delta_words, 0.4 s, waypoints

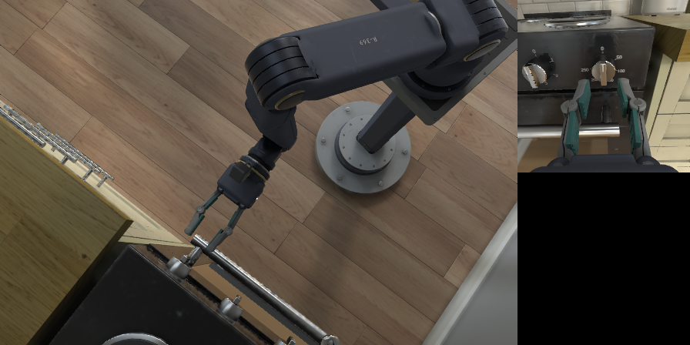R -105 821 32, -60 0 -80, -80 0 60, 36. Camera 1764, -1 98 17, 100 1 0

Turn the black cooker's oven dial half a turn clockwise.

R left 21 near 28 tipaway 0 close 10
